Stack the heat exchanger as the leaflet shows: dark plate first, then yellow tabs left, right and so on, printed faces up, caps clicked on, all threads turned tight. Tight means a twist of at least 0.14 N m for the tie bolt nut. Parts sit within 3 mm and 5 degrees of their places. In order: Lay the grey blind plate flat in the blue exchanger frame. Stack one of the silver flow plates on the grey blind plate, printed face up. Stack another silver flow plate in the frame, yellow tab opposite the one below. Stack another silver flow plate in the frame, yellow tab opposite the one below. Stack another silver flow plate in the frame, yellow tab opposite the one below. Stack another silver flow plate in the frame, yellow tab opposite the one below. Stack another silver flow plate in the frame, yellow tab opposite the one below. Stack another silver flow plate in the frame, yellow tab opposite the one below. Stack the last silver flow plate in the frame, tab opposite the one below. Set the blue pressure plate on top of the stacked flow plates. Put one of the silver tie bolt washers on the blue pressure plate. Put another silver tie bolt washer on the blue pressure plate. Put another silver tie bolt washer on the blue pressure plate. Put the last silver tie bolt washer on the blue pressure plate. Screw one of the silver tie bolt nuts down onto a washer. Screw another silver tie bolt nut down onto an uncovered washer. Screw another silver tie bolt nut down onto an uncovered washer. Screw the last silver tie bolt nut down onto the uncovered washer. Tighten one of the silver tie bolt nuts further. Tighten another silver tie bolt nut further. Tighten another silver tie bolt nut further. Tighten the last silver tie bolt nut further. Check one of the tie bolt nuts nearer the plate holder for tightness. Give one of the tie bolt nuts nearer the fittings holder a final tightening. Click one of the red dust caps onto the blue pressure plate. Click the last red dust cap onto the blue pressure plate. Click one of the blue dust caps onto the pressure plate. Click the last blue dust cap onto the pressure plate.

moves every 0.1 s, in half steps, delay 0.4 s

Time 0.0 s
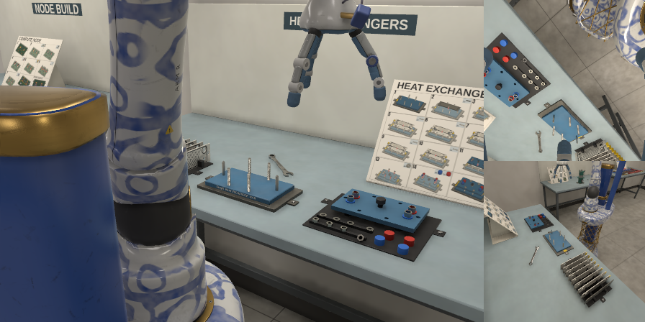C520 R532537422499600500403500524142t500418647i571541647m429541647e478488364

hold
R498504506500506500500t500506500i495497500m505497500
R495508513500516500500t500512500i490494500m510494500
R490516524500530500500t500511500i490494500m510494500
R486524535500542500500t500509499i491495499m509495499
R481532548500556500500t500506500i491495500m509495500
R476538561500570500500t500505500i490495500m510495500
R470546570500584500500t500506500i490494500m510494500
R466554579502596501500t500507500i490494500m510494500
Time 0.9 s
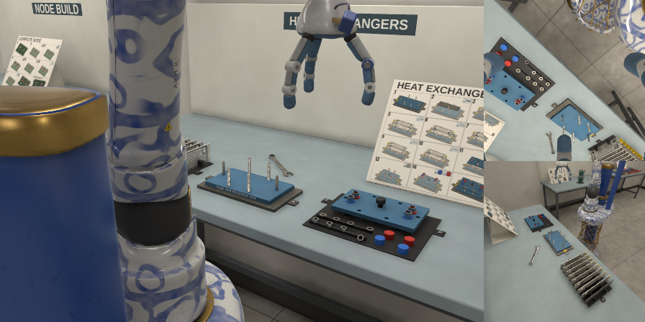C520 R530540425500600500408500539124t500430647i560535647m440535647e477487366

R463558587503604499500t500508500i490494500m510494500
R464560591502608501500t500508500i490494500m510494500
R463562593502610501500t500508500i490494500m510494500
R461562592502610501500t500508500i490494500m510494500
R459560591503610499500t500508500i489494500m511494500
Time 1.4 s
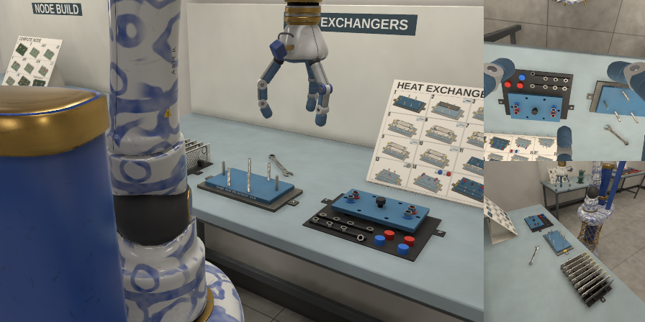C520 R523552443500600499460501591095t500440647i546527647m454527647e474485379

R461560592503610499500t500511500i489494500m511494500
R461560592503610499500t500512500i489494500m511494500
R461562594502612501500t500512500i489494500m511494500
R462560590502608501500t500512500i489493500m511493500e473532590
R463558588503606499500t500513500i495497500m505497500e465538587
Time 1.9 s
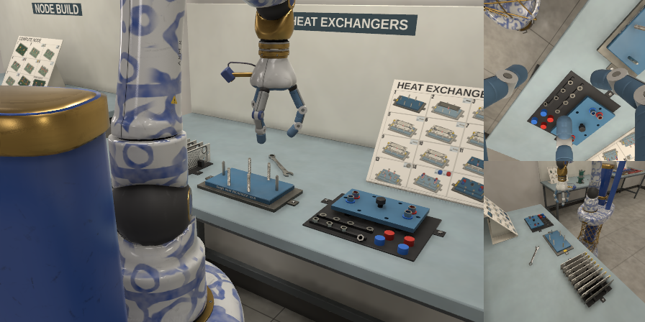C520 R513568468500600499557501582063t500453647i531518647m469518647e472486400

R465552583503598499500t500513500i495497500m506497500
R471544573504584500500t500513500i496498500
R476538559503570499500t500503499i494496498m506496498
R479530548503556499500t500509496i485492493m514492493
R486522535503542499500t500502499i499499499m501499499
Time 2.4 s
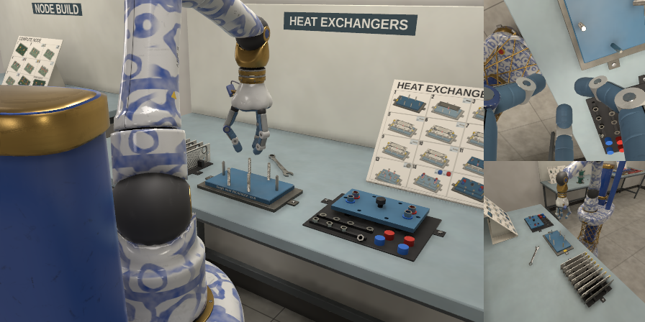C520 R503585492500600498600500496029t500473647i518510647m482510647e467494425

R490514524503530499500t500506499i495497498m505497498
R494508515502518501500t500498502i507504503m494504503
Rt500499501i502501501m498501501
Rt500499501i505503502m495503502
hold
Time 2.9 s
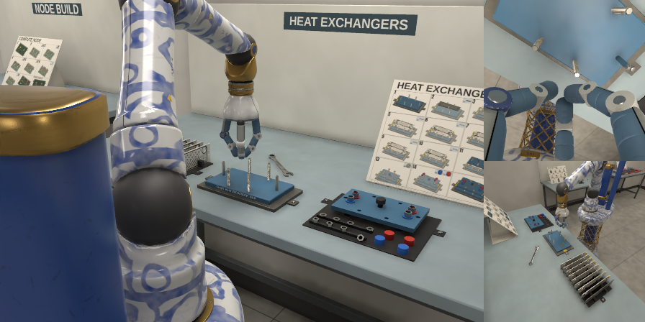C520 R498593506500600499583499445008t500484645i508505644m491505644e461503439

hold
B501502500
B504508500
B509516500
B514524500
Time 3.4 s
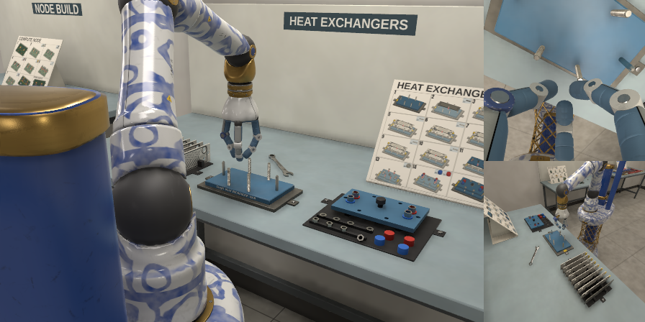C520 R497594507500600500580500440015t500484646i513507646m487507646e461505440

B518531500
B521537501
B524543501
B527549500
B530554500
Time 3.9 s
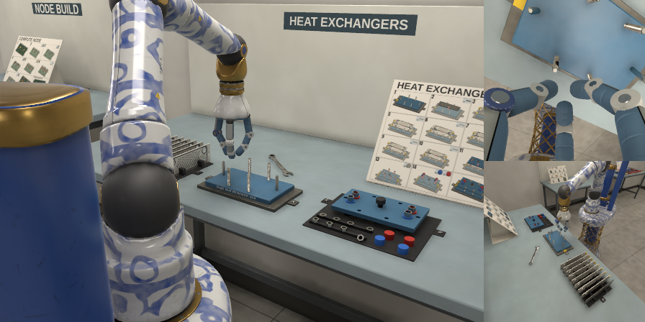C520 R491594513500600500580500441015t500484646i513508646m487508646e455505445

B532557501
B534559501
B534561500
B535562500
B534561501
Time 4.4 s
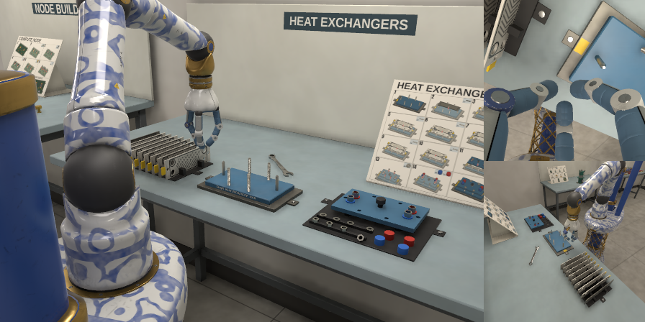C520 R469594533500600500581500441015t500484646i513508646m487508646e435505464

B534560501
B532557500
B530553500
B527548501
B525544501
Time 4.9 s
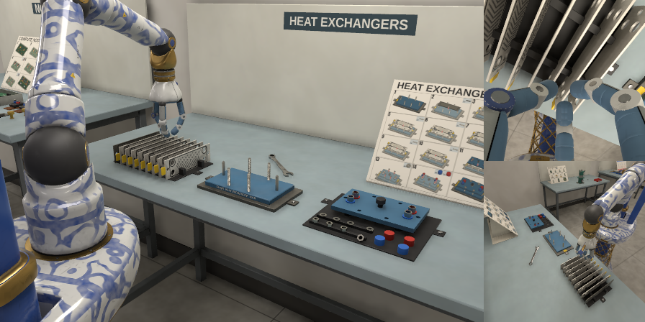C520 R442594559500600500581500441015t500484646i513508646m487508646e408505490

B521537500
B517531500
B513523500
B508515500
B504507500
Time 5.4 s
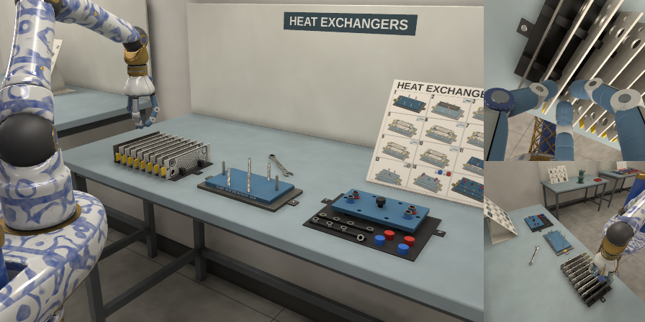C520 R419594580500600500581500441015t500484646i513508646m487508646e385505511

hold
hold
hold
hold
R508518501
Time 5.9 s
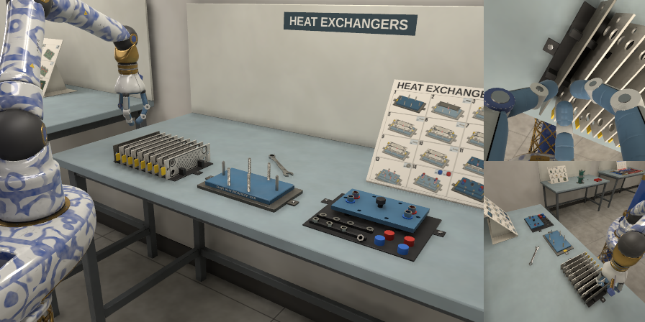C520 R412594587500600500581500441015t500484646i513508646m487508646e375505520

R516538502
R514544501
R506540500
R502524501
hold
